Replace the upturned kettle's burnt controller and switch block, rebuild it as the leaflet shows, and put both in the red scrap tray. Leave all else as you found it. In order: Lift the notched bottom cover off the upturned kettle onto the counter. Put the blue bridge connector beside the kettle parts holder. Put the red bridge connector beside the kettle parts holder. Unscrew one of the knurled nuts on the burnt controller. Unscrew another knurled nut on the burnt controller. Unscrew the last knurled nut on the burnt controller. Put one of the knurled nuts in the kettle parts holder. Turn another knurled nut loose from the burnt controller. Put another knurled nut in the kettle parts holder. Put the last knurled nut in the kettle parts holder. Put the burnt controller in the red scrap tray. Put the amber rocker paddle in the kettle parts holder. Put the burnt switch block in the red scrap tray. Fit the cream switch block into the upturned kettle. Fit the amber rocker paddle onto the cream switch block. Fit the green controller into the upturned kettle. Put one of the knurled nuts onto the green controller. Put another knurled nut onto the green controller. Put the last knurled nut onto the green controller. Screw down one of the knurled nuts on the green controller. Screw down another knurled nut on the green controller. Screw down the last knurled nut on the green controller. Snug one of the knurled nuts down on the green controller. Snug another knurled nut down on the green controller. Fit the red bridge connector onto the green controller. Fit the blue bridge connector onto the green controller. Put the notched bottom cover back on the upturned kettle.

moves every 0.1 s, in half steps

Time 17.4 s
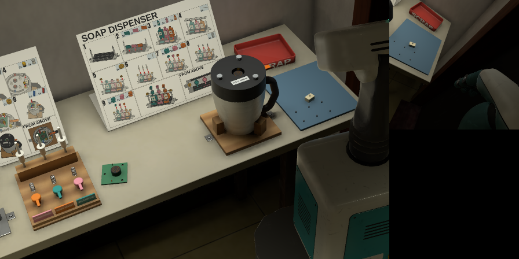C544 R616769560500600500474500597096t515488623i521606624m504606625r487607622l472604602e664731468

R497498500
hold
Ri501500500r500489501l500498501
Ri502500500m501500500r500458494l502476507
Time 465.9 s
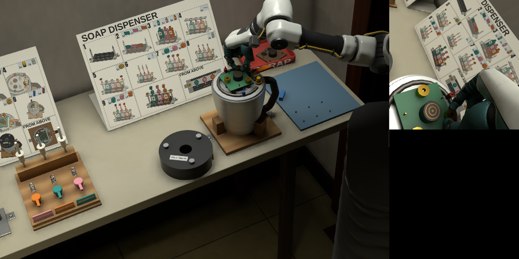C544 R503785605499600499416499554003t515534624i516561624m506544565r490541558l479540552e600765584

R500496497501608499500t502510497i501491497
R500496497503570497500t501504499i501497499m500500501r500500501l500500501
R500494497503526497500t500499500i500501500r500499501l500499501
Rt500498500i500502500
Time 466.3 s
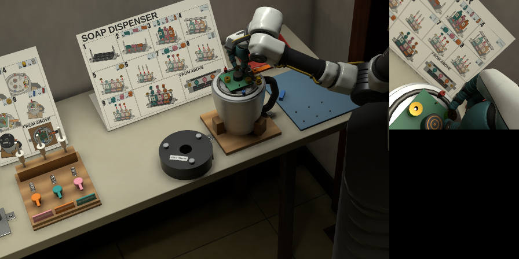C544 R503785605500600500443499582005t514532624i516562625m506543565r490540558l478540553e586774566

Rm500500501
hold
Ri500499500
hold
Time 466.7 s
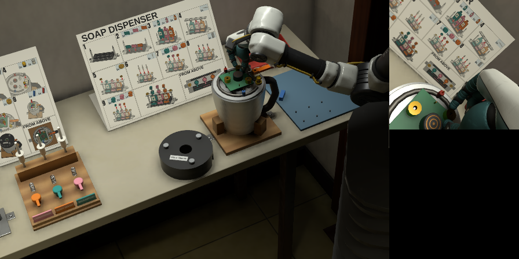C544 R503785605500600501443499582006t514532624i516563625m506543566r490540559l478540553e586774566

R500496497500480500500
R501496499500440500500
R501494499500406500500
R503494497500392500500
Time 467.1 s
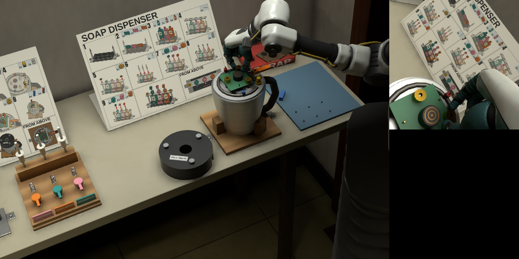C544 R503785605500600501413500549007t515531624i516563625m506543566r490540559l478540553e596769578

R503494497497392500500
R501496496497396500500
R499496496499404501500i500498500
R497496494499410501500t501503501i500502501m500500509r500500508l501499507
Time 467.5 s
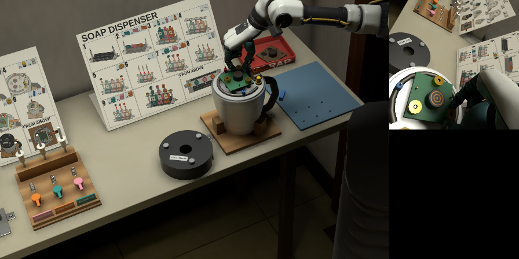C544 R503785605500600501402501481007t514532624i515563625m506543566r490540559l478540553e605749599

R497496497499410501500t501502500i500498500m500500508r500500507l501499506
R499500499497410500500t501507498i501493498m500501505r500501504l501500503
R499502499497418500500t501512496i502488496m500500497r500501498l500501498
R499500496499450501500t501512496i502489496m500500497r500500497l501500497
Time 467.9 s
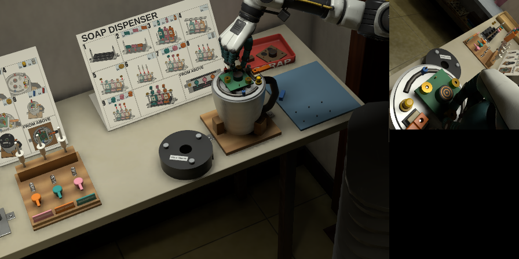C544 R503785605500600500428500431003t516534624i516561624m506543571r490541563l479540557e594749599

R499498496499492501500t500512496i501489496m500500497r500500497l501500498
R500498497500540500500i501490497m500500497r500500497l501501498
R500498497500574500500m500500497l500500498
R500498497500588500500t500513496m500500497r500500497l500500498
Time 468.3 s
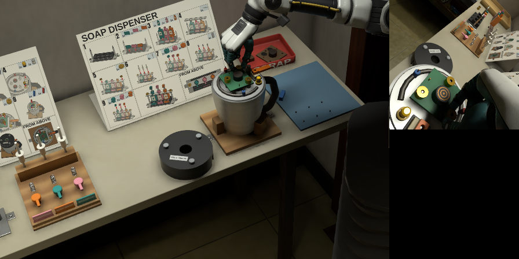C544 R503785605500600500410500456003t516534624i516561624m507543567r490540560l479540554e599747600

R500498497500590500500m500500497l500500498
R499498496500590500500m500500497r500501497l500501498
R497498497500592500500
R497498497501600501500t501511496m500501498l500501499
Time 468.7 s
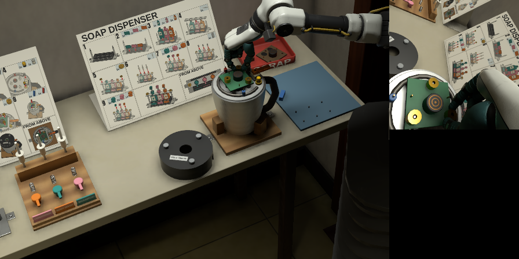C544 R503785605500600500402500518003t515534624i516561625m507544564r491541557l479541552e605754595

R499498499501604501500r499501499l500501499
R499498499501610499500
R499498499500608497500t501510497i501491497
R499498496500574497500t500504499i500496499
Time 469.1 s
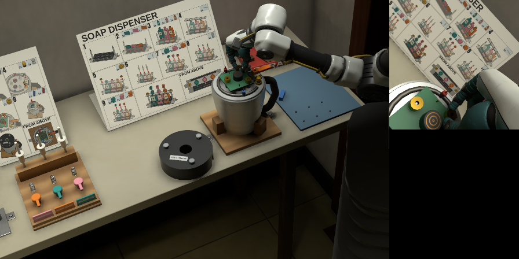C544 R503785605499600499439500580004t515534623i516561625m507545563r490542557l478541551e590773570

R500496497503526497500t500499500i500501500r501499500
R503494500503468497500t500498500i500502500
R503494500501422499500
R503494500500396500500
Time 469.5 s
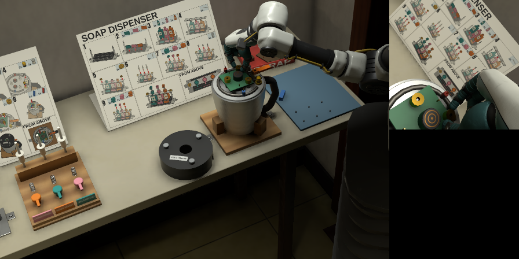C544 R503785605500600501419499559008t515531624i516563625m507545563r491541557l478541551e593771574

R501494496499390499500t500501500i500499500
R500494494497394500500
R499496493497400500500
R499496496497406500500
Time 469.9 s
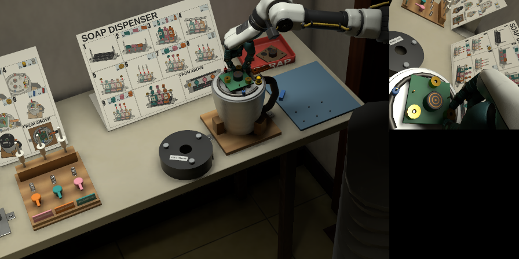C544 R503784605501600501400501492007t515532624i515563625m507545563r491541557l478541551e605752597

R499498496499408501500t500499500i500501500m500499511r499499509l500498508
R499498499499408501500t500504499i500496499m500499510
R499500499499408501500t501510497i501491497m500500505r499501504l500499504
R499500496497428500500t501513496i502488496m500500497r500501497l501501498
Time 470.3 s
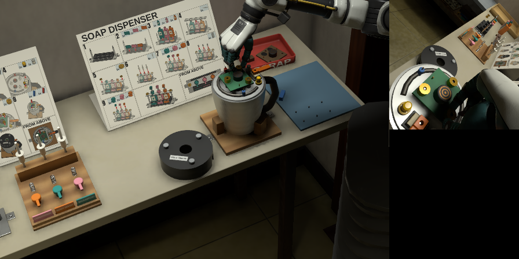C544 R503785605500600501424500435004t516534623i516561624m507544571r490540564l478540558e596748600

Ri502489497m500500497r500500497
R500498497500512500500m500500497r500500497l501501498
R501498496500556500500i501491498m500500497r500500497l500500498
R501498496500582500500i501491497l500500498
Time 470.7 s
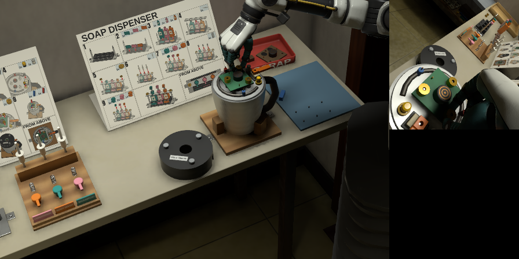C544 R503785605500600501415501447003t515534623i516561625m507544567r490541559l479540554e597748600

R501498496499590501500m500500497r500501497l500500498
R499498496499592501500m500500497l500501498
R499498496500592500500
R499498496500598500500
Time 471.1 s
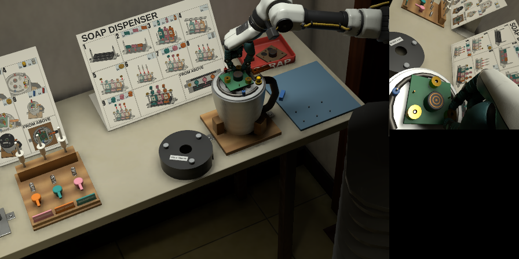C544 R503785605500600500400500508003t515534623i516561624m507543564r490541557l478541552e605751597

R497498497501602501500m500501499r500501499l500501499
R499498499501608501500
R499498499501610499500
R500498497501598499500t501507498i501494498
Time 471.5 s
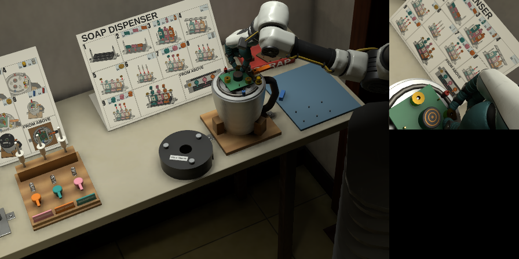C544 R503785605499600499431500573004t515534623i516561624m507544563r490542556l478542551e593771575

R499496496501558499500t500502500i500499500
R500496497501504499500t500499500i500501500
R501494501501448499500
R503492500501410499500
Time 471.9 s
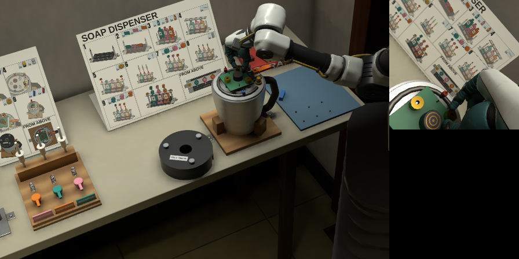C544 R503785605500600500426500567007t515532624i516562624m507544563r490542556l478542551e590772571

R503492497500396500500
R501494496499392501500i500499500
R500496494499396501500
R497496494499404501500
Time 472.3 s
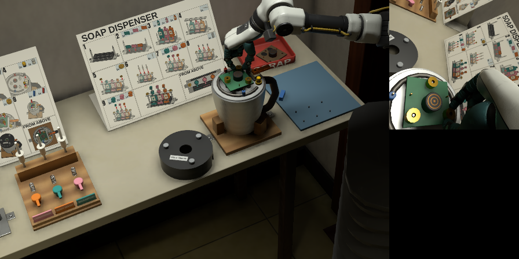C544 R503785605501600501400501501006t515533623i515563625m507544563r490542556l478542551e605754595

R497494494497408500500t500499501i500502500m500499505r500498505l501498505
R497496497497410500500i500499500m499499511r500498510l501497508
R499498499499408501500t501505499i501494499m499499509r500499507l501498506
R500502497497412503500t501511497i501488497m500501502r500501500l500500501
